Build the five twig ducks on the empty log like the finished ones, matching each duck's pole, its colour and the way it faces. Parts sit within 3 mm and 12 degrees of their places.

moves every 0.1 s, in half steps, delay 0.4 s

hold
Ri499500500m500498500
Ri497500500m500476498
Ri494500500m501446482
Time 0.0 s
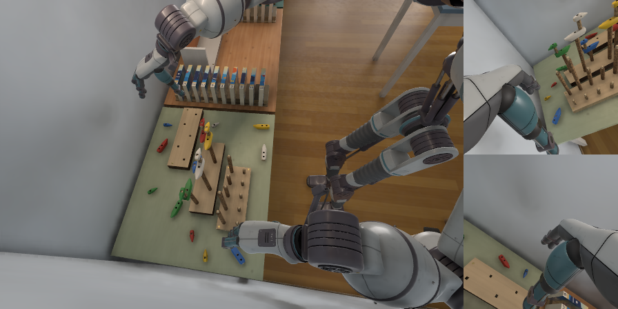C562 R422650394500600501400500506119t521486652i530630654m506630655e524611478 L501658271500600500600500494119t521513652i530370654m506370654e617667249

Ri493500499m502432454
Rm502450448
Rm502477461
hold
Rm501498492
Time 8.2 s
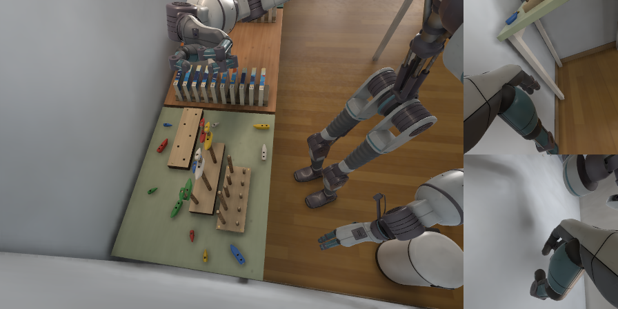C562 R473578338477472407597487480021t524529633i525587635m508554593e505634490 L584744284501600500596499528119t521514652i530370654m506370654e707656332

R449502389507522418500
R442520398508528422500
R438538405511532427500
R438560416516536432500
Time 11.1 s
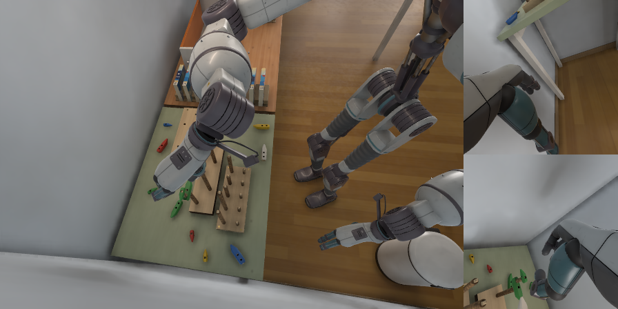C562 R457636307476597511420487441021t524529633i525587635m508554593e482614431 L584744284500600500596500527119t521514652i530370654m506370654e707656332

R534608542e528550541
R516610520e527546526
R505608507e527542516
R502606502e526540512
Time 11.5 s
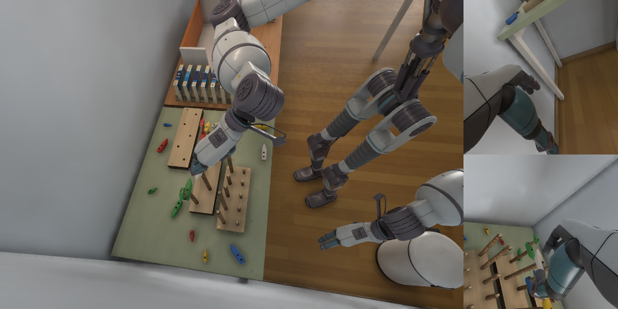C562 R472651325478596515418490443021t524529633i525587635m508554593e486623443 L584744284500600500596499527119t521514652i530370654m506370654e707656332

R500594500e523536509
R502578500e519530506
R500548500e514518503
R500524500
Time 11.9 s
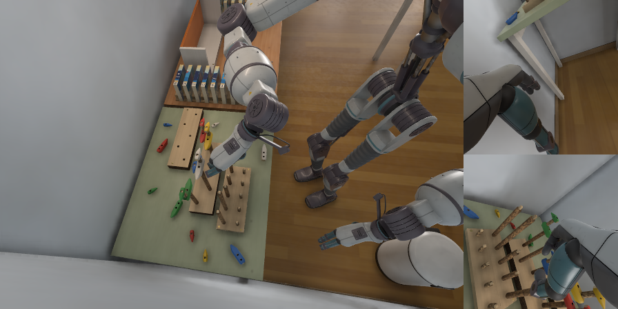C562 R477676330479596517418492444021t524529633i525587635m508554593e493634450 L584744284500600500596500528119t521514652i530370654m506370654e707656332

R500510500
hold
hold
hold
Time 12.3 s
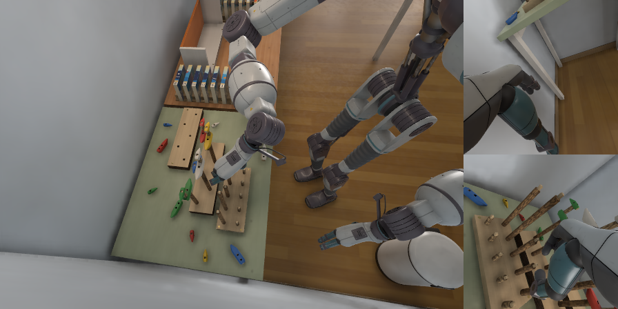C562 R477689330479596517418492444021t524529633i525587635m508554593e496638451 L583744284500600500596500528119t521514652i530370654m506370654e707656332

hold
R500510500500502500500t500503500i500496500
R500522502t500505500i501495500
R500530502500500498500i501495500
R500530500i501495500
R500524500t500502500i500495500
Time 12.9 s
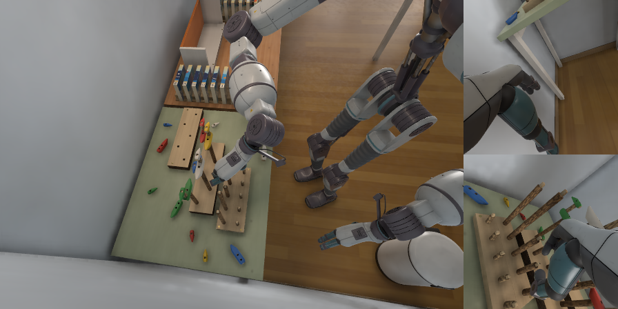C562 R477690330479596517418492444021t524529633i525587635m508554593e496639451 L584744284500600500596500528119t521514652i530370654m506370654e707656332

R502516500i500495500
R500506500t500502500i500495500
R500502500t500503500i501495500
Rt500504500i501495500
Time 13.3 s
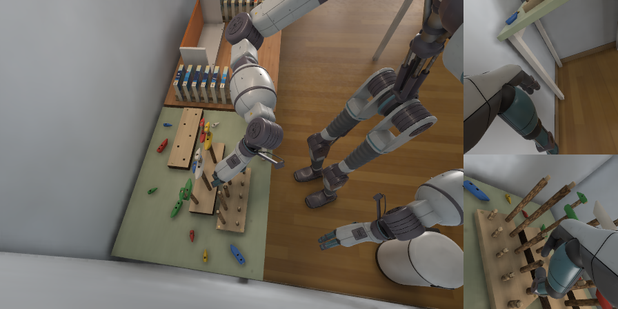C562 R477695331480596517417493444013t524534633i526581635m508554593e497641451 L584744284500600500596500528119t521514652i530370654m506370654e707656332

Rt500504500i501495500
Rt500504500i500495500
Rt500504500i500495500
Rt500501499i500499499m500500499
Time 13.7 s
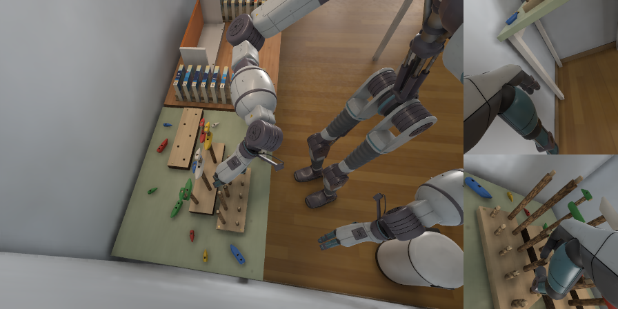C562 R477697331480596517417493444007t524537633i527574635m508554593e498642452 L584744284500600500596500528119t521514652i530370654m506370654e707656332

Rt501503498i501497497m500500496
Rt501505497i501495496
Rm500500496
Rt500506498i501494498m500500496
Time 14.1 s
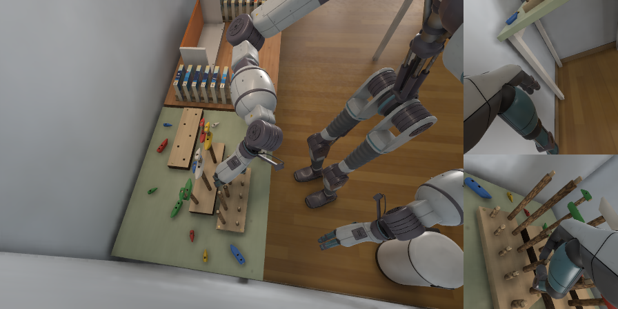C562 R477697331480596517417493444002t524540634i527571636m508554593e498642452 L584744284500600500596500528119t521514652i530370654m506370654e707656332

Rm500500496
Rm500500496
Rt501506498m500500496
R500494500
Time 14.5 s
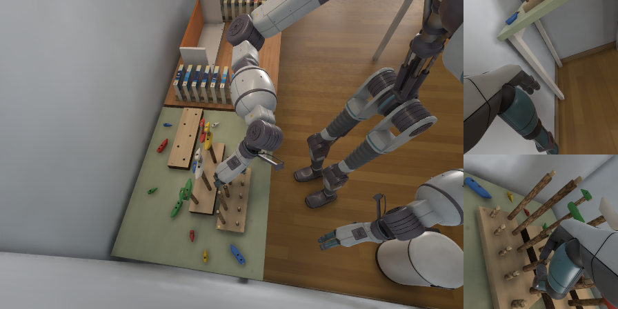C562 R477697331480596517417493444002t524540633i527570635m509555589e498642452 L584744284500600500596500528119t521514652i530370654m506370654e707656332

R500482500m500500496e492490500
R500456500e484480499
R500428500e480472498
R500406500m500501498e477466495
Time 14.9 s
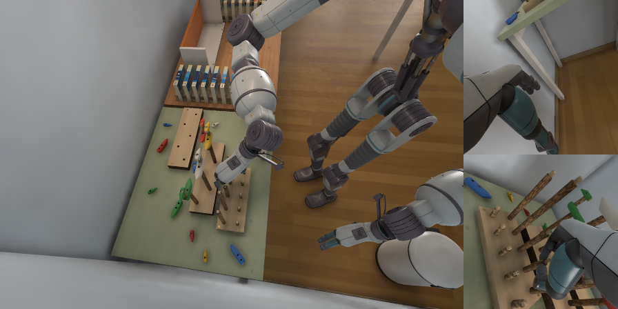C562 R477697331480596517417493444001t524540633i527570635m509555583e498642452 L584744284500600500596500527119t521514652i530370654m506370654e707656332

R500392500e473460492
R503390505e473458492
R507388514e474456499
R521392547e480458528
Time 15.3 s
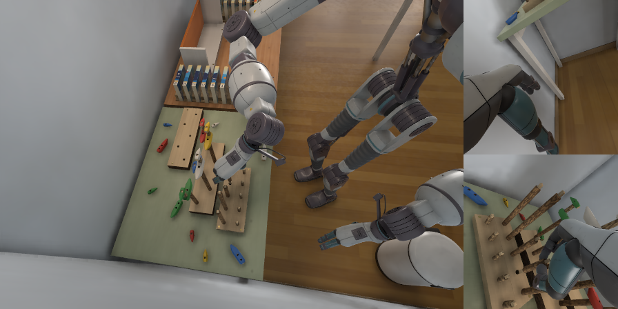C562 R477684331480596517417492444002t524540633i527570635m509555580e494637451 L583744284500600500596500528119t521514652i530370654m506370654e707656332

R535402587e487462563
R541422625e499468602
R541450645e516472628
R525476644e530474641
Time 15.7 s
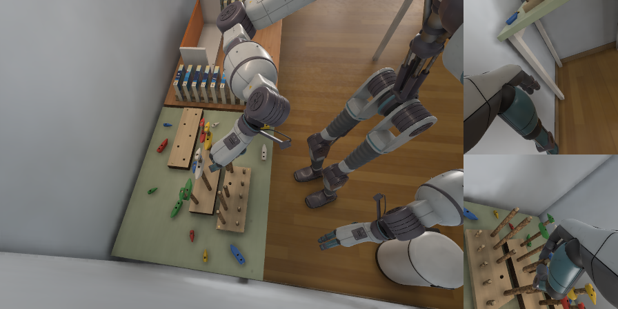C562 R479661335480596517417492444002t524540633i527570635m509556579e489628453 L584744283500600500596500528119t521514652i530370654m506370654e707656332

R508492630e538472641
R485504613502500498500e543470629
R464506597e545466618
R439524577e544470601
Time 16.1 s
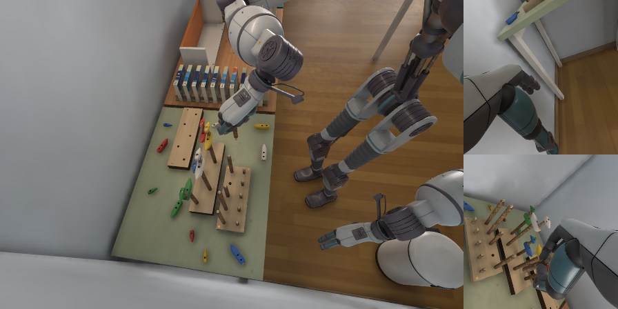C562 R486649362479596516418491444002t524540633i527570635m509556579e492622477 L583744284500600500596500527119t521514652i530370654m506370654e707656332

R420546561e543478580
R397576544e537492557
R376596527e526506530
R355612509e508520500
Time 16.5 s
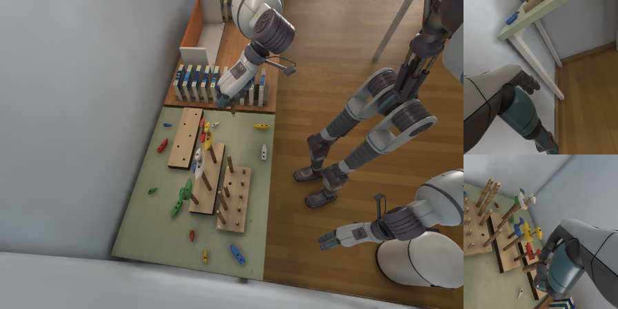C562 R480651382479596517418492444002t524540633i527570635m509556579e501615502 L584744284500600500596500527119t521514652i530370654m506370654e707656332

R347614497498500502500e493530474
R366604488e487532463
R399586485e490530461
R443556488
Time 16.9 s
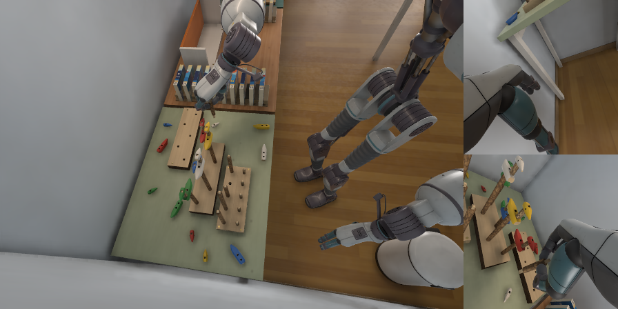C562 R456669389480596518418494444002t524540633i527570635m509556579e506616508 L584744284500600500596500527119t521514652i530370654m506370654e707656332

R479532494
R496512497
hold
hold
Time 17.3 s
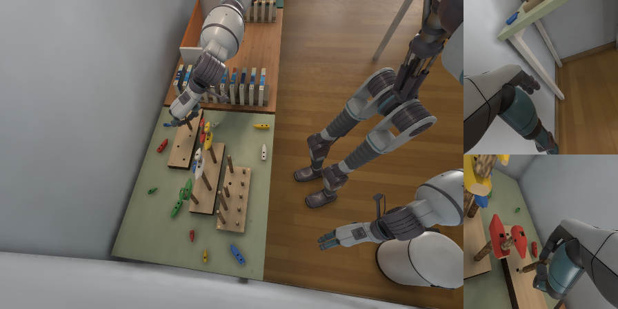C562 R435685387481597517417494444002t524540633i527570635m509556579e504620502 L583744284500600500596499528119t521514652i530370654m506370654e707656332

hold
hold
R500502500
R498506500
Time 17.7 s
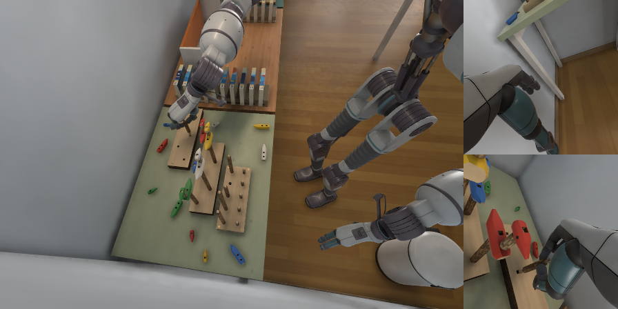C562 R434688386480596517418492444002t524540633i527570635m509556579e504622501 L584744284500600500596500527119t521514652i530370654m506370654e707656332

R496512499
R496514499
R498512500
R500510500
R502512500500502502500
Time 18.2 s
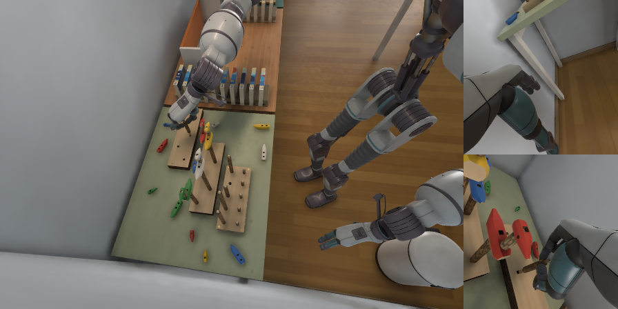C562 R433688386480596517418492444002t524540633i527570635m509556579e504622500 L584744284500600500596500528119t521514652i530370654m506370654e707656332

R502512500499506504500
R502512498499508504500
R502510498
R502512500
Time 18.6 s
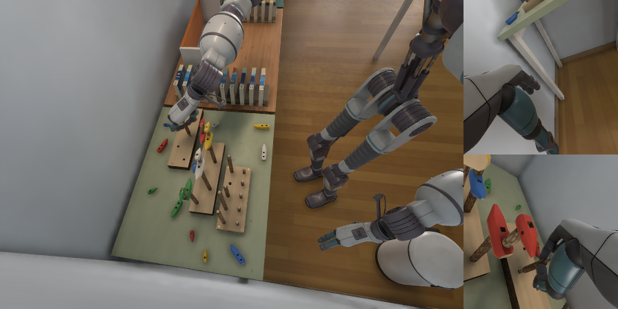C562 R433691386480596517418492444002t524540633i527570635m509556579e504624500 L584744284500600500596500528119t521514652i530370654m506370654e707656332

R500512500502500500500
R500514500
R500510500
hold
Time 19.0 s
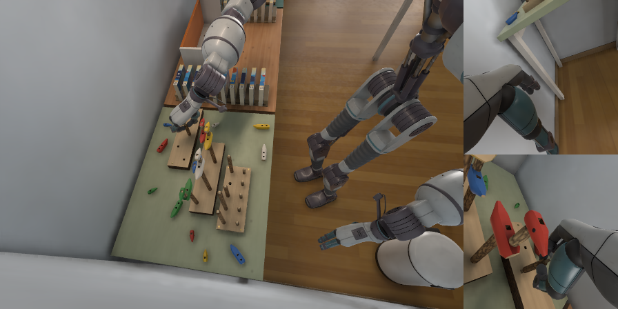C562 R433694386478596517416490447002t524540633i527570635m509556579e505626499 L584744284500600500596500528119t521514652i530370654m506370654e707656332

R500500500
hold
hold
hold
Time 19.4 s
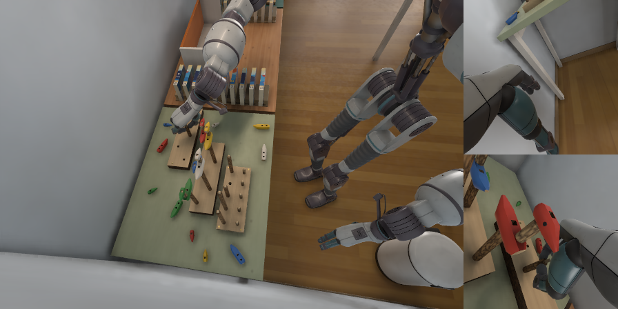C562 R433696386478596518416491447002t524540633i527570635m509556579e505627498 L584744284500600500596500527119t521514652i530370654m506370654e707656332

hold
hold
Rt501504499i501495498
R500498502t500501499i500498499
Rt500499500i500501500
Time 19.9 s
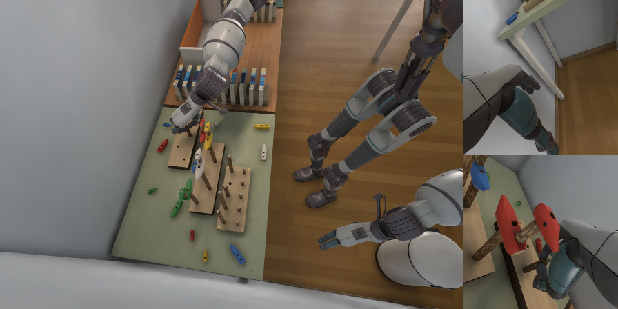C562 R433696386478596518416491447002t524540633i527570635m509556579e505627498 L584744284500600500596500528119t521514652i530370654m506370654e707656332

hold
Ri500501500
Rt500499500i500501500
R500492498t500497500i499503500
R500476498t500493500i499509499m500499504
R500446500t500491501i498512499m500500507
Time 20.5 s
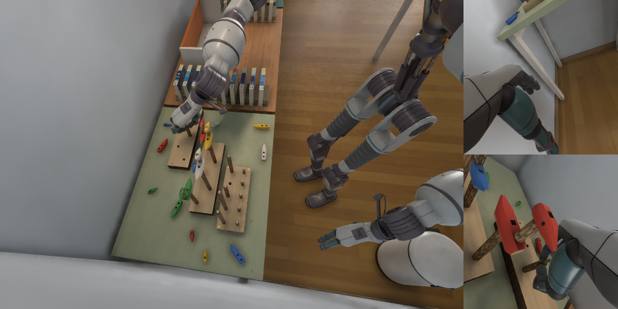C562 R433695386478596518416491447004t524539633i527571636m509556579e505627499 L584744284500600500596500528119t521514652i530370654m506370654e707656332

R503420496t500490501i498513500m500500507
R508400479t500490502i498511500m500500508e476464497
R519392457498498498500t500494500i499507500m500500507e468466479
R532388423t501498499m500499506e457474450
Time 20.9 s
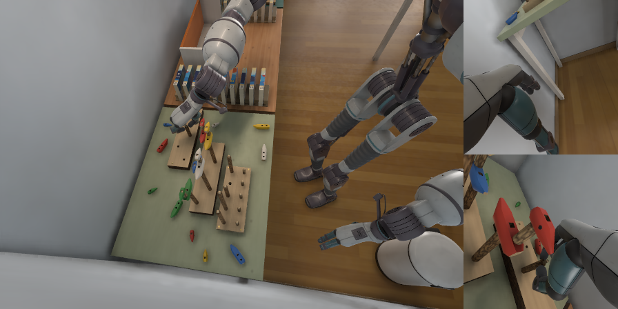C562 R433692386478596518416491447011t524534633i526577635m509555581e505625499 L584744284500600500596500528119t521514652i530370654m506370654e707656332

R542390396499498496500t501501499e449482420
R550390378499500496500e442484396
R553394372499500496500t500501500e442484384
R556410371498498498500e448486375
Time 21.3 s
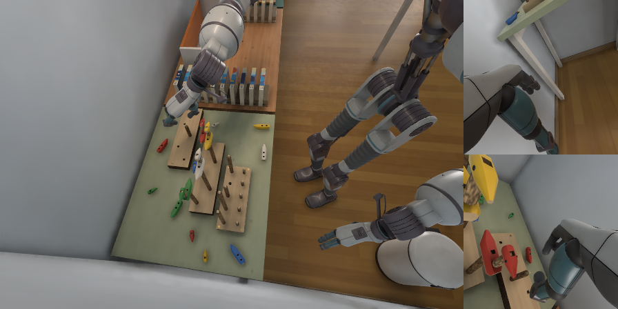C562 R435675382478596517416490447027t524524635i525589635m509555589e501620498 L584744284500600500596500528119t521514652i530370654m506370654e707656332

R555430373498498498500e457488373
R555458373497498495500e470496371
R555480373e482504372
R555506373496498497500e494514374
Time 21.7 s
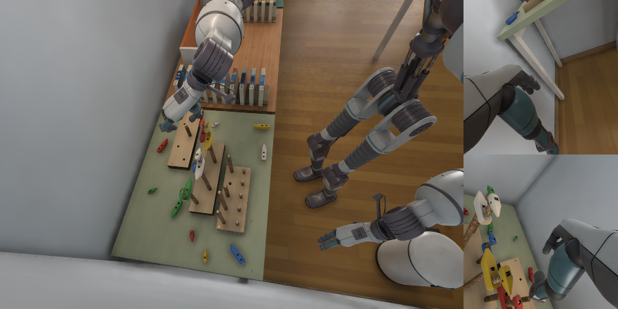C562 R446650356480597515416491446026t525526634i525590635m509554593e488616473 L584744284501600500596499528119t521514652i530370654m506370654e707656332

R553524372496498497500e503520378
R553552372496498497500e514530382
R553576372e526538387
R555600373496498499500e537548391
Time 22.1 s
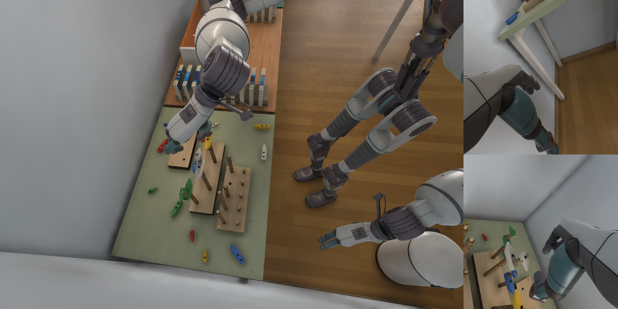C562 R456642333483598513416493446026t524526633i525590635m509554593e483615453 L584744284501600500596499528119t521514652i530370654m506370654e707656332

R555608375496498497500e547550393
R555612375495498497500e553548395
R552612376e558544398
R547614391496498499500e545520409
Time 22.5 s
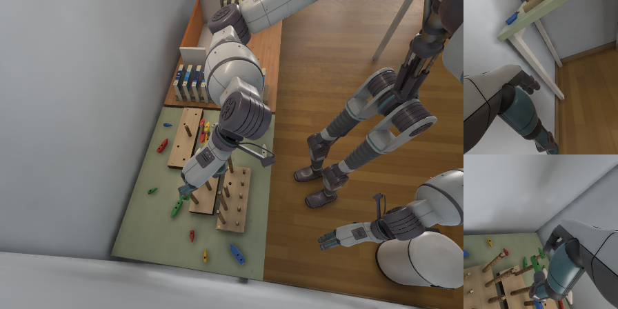C562 R468654303485598512417494445026t524526633i525591635m509554593e488623421 L584744284501600500596499528119t521514652i530370654m506370654e707656332

R537612412496498499500e537508428
R519610447e534520456
R511612476e535538481
R501602496e529540498
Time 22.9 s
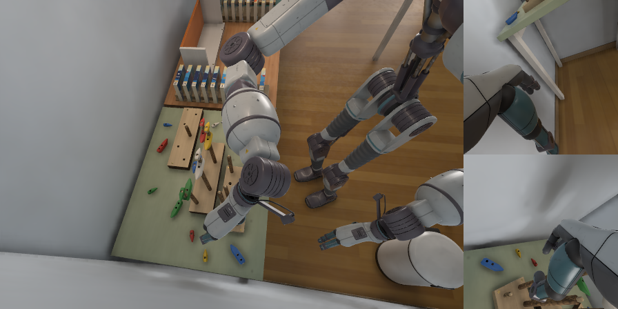C562 R480677277487599510417495444026t524526633i525591635m509554593e498631399 L584744284501600500596499528119t521514652i530370654m506370654e707656332

R498584502e522532503
R497558504e515522505
R500532502e507512506
Re503504505
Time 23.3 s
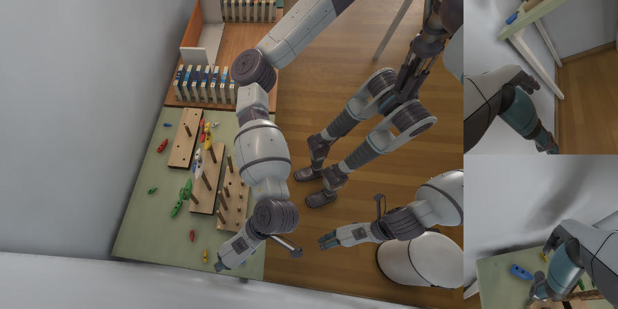C562 R484696266488599510418495444026t524526633i525591635m509554593e504634392 L584744284501600500596499527119t521514652i530370654m506370654e707656332

R500506502
hold
hold
R500512500t500502500i500498500
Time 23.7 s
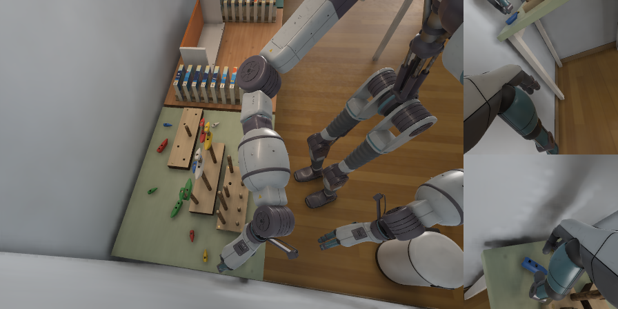C562 R484709266487599508418494443026t524526633i525591635m509554593e508638392 L583744284500600500596500528119t521514652i530370654m506370654e707656332

R500522500t500505500i501495500
R500530500
R498528500498500500500t500504500i501495500
R500524500i500495500
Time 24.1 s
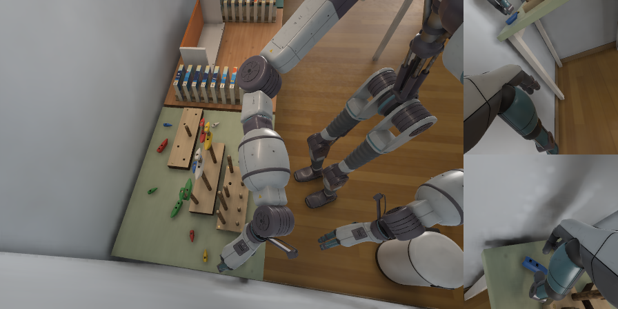C562 R484709266487599508418494443026t524526633i525590635m509554593e508639392 L584744284500600500596500527119t521514652i530370654m506370654e707656332

R500516500t499502500
R500506498t499502500i500495501
Rt500503499i501495500
Rt500503500i501495500
